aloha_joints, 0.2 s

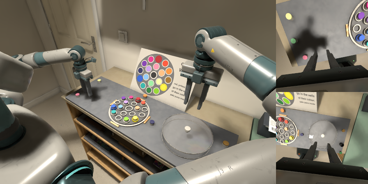R joints 120 46 -98 102 -67 100 -124, 560 -269 248, 0 0 -100, 0 -100 0, 44. L joints 87 65 -76 123 95 -100 54, 487 345 80, 0 -1 -100, -8 -100 1, 40. Torso joints 618. Base. Camera 54 -364 664, 64 47 -61, 58 -81 -1
[1.514, 1.127, -1.323, 2.146, 1.658, -1.739, 0.947, 0.31, 2.098, 0.808, -1.705, 1.785, -1.166, 1.739, -2.156, 0.34, 0.618, 0.000, 0.000, 0.000]

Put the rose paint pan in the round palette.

[1.482, 1.265, -1.314, 2.123, 1.635, -1.729, 0.834, 0.31, 2.098, 0.808, -1.705, 1.784, -1.167, 1.739, -2.156, 0.34, 0.618, 0.000, 0.000, 0.000]
